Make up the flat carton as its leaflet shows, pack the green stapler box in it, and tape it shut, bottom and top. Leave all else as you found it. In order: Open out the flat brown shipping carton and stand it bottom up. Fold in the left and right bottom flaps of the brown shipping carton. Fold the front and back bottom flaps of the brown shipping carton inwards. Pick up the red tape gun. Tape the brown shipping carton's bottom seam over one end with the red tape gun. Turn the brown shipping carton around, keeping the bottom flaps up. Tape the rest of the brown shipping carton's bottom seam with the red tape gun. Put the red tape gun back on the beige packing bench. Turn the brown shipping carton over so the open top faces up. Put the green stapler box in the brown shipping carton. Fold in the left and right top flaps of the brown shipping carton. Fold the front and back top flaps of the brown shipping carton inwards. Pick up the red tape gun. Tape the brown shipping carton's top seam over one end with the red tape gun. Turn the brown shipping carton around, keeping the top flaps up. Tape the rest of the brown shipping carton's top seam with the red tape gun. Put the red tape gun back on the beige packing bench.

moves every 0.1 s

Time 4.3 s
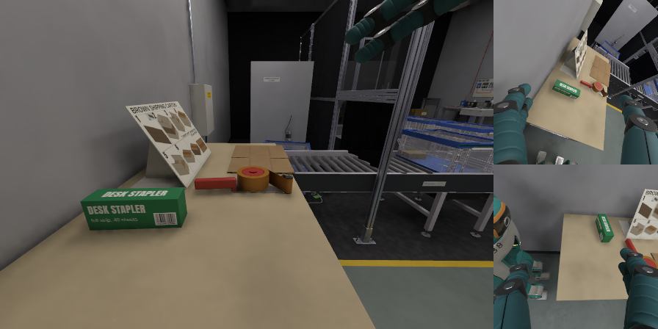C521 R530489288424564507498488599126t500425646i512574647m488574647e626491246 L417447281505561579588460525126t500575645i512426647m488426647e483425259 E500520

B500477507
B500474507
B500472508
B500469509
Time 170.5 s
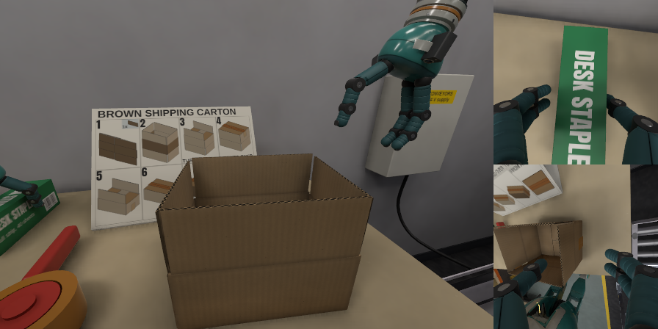C521 R549513328463593496592537510087t500448646i512551647m488552647e606485270 L361561345486591540594500533076t500548646i512456646m488454647e375491249 E500520

Lt500497500i500505500m500505500
Lt500497500i500505500m500505500
Lt500497500i500505500m500505500
Lt500497500i500505500m500505500
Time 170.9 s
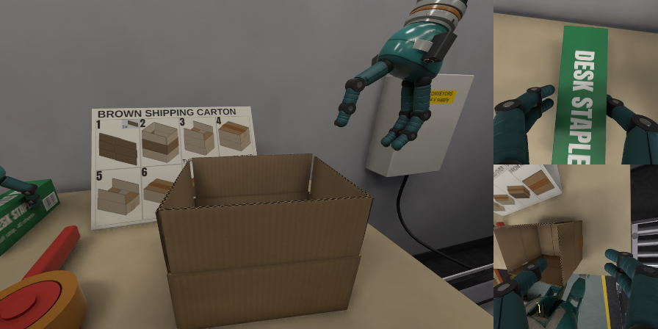C521 R549513328463593496592537510087t500448646i512551647m488552647e606485270 L361561345486591540594500533067t500545646i512462646m488459647e375491249 E500520

Lt500496500i500505500m500505500
Lt500495500i500505500m500505500
Lt500501500i500505500m500505500
Lt500501500i500505500m500505500
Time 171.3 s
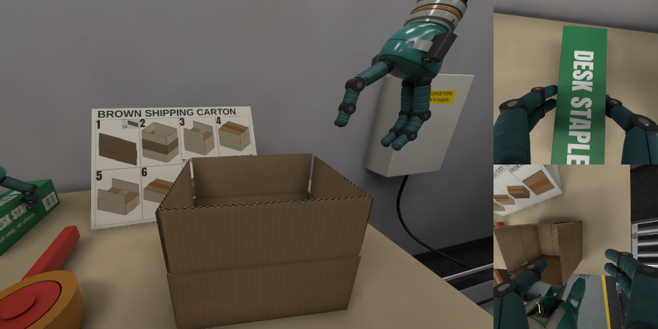C521 R549513328463593496592537510087t500448646i512551647m488552647e606485270 L361561345486591540594500533061t500544646i512467647m488464647e375491249 E500520

Li500505500m500505500
Li500505500m500505500
Li500505500m500505500
Li500505500m500506500
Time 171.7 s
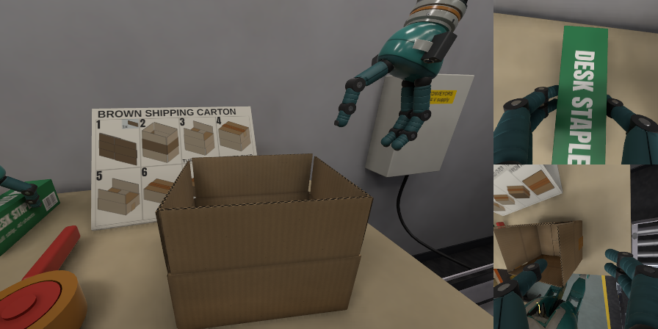C521 R549513328463593496592537510087t500448646i512551647m488552647e606485270 L361561345486591540594500533057t500545646i512471647m488470647e375491249 E500520

Li500499500m500506500
Li500499500m500506500
Lt500494500i500504499m500504499
Lt500483498i500513497m500511497
Lt500473495i500520494m500518494
L501493500t500472494i500521494m500521493
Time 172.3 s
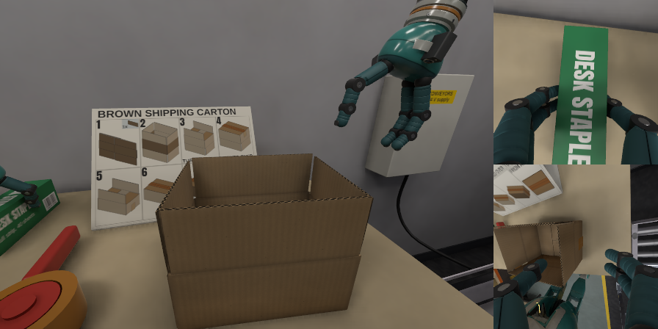C521 R549513328463593496592537510087t500448646i512551647m488552647e606485270 L361561345486591540594500533053t500542646i512473646m488473647e375491249 E500520

L501479499t500472494i500522494m500522493
L503463496501501500500
L508451490501503500500
L514450483500505500500
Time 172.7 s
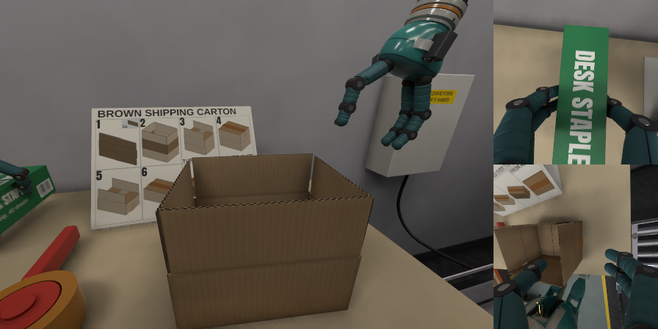C521 R549513328463593497592537510087t500448646i512551647m488552647e607485270 L363548343487590541595500531052t500542646i512473647m488473647e371484245 E500520

L519453479500508500500
L523459475499511499500
L527463472499512499500
L531467471500512499500
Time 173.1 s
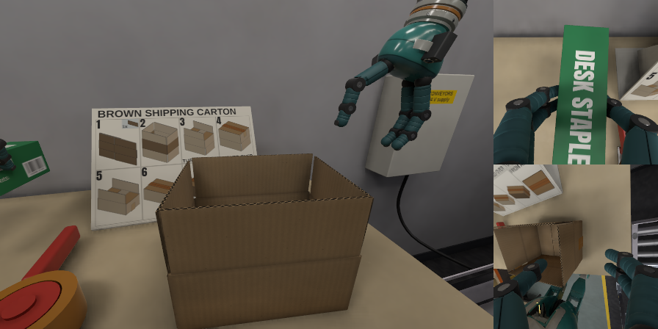C521 R549513328463593496592537510087t500448646i512551647m488552647e606485270 L372530333492590542599500517052t500542646i512473647m488473647e365473235 E500520

L535470471500512500500
L538472472499514500500
L540474475499518499500
L543475478499520499500
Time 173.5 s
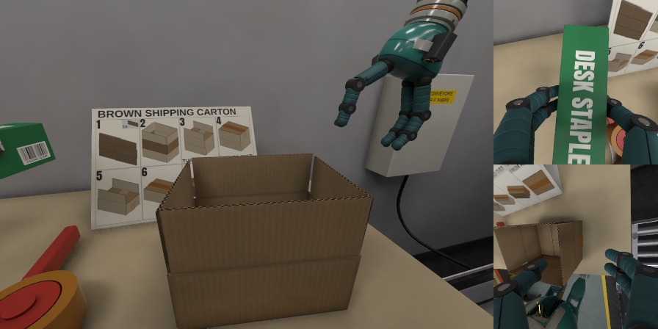C521 R549513328463593496592537510087t500448646i512551647m488552647e606485270 L388518321501590543600501496052t500542646i512473647m488473647e362463226 E500520

L545477481500521499500
L547479483500522499500
L548482486499522500500
L550486489499522500500e504502515
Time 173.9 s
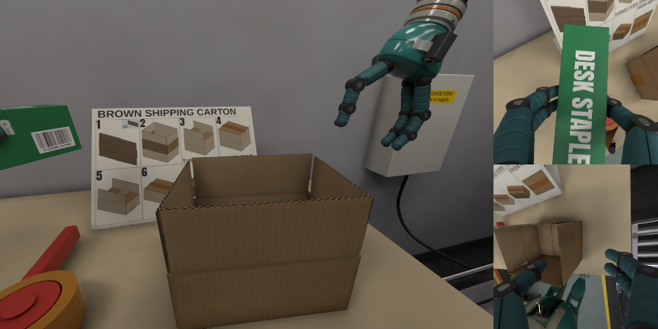C521 R549513328463593496592537510087t500448646i512551647m488552647e606485270 L408510314514591540594501465052t500542646i512473647m488473647e363461226 E500520

L551491493500523499500
L550494495500525499500
L549496498500525500500
L549496500500525500500
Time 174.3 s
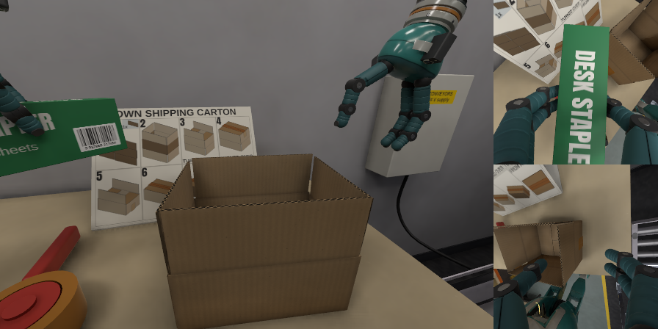C521 R549513328463593496592537510087t500448646i512551647m488552647e606485270 L430508311527591532576501435052t500542646i512473647m488473647e366465237 E500520

L550497502499525500500
L551497503499526500500
L551497503500526500500
L551498503500523500500
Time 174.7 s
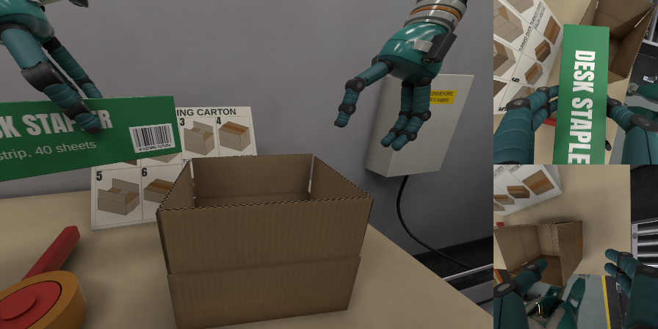C521 R549513328463593496592537510087t500448646i512551647m488552647e606485270 L452507312537591519545500411052t500542646i512473647m488473647e376473254 E500520

L552499503500520500500
L553499503500516500500
L553499503500510500500
L553500503500507500500
